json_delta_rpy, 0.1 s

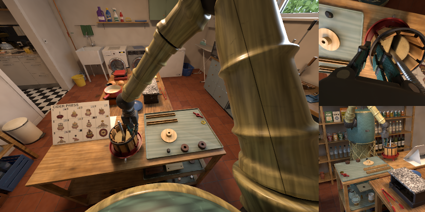R 562 88 198, 1 -2 -100, 12 99 -2, 18. Base. Head -8 40. Camera 134 -12 739, 76 -11 -64, -14 -99 0

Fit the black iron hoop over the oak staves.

{"arm": {"position": {"x": 0.0, "y": 0.1, "z": 3.9}}}
